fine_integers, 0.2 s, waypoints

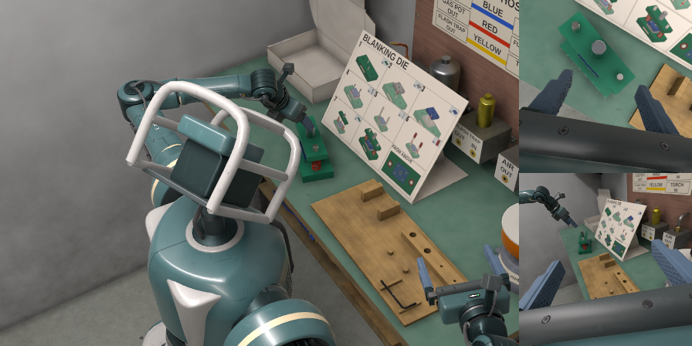R 414 -166 336, 32 95 -7, 94 -31 11, 110. L 408 497 202, 47 22 -85, 40 -92 -1, 80. Base. Camera -130 -765 1275, 23 70 -67, 92 -39 -9
41446,-16635,33570,-14643,-11740,-14748,11000,40762,49698,20161,-28532,-5898,-7990,7967,0,0,0

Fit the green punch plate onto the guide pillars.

done
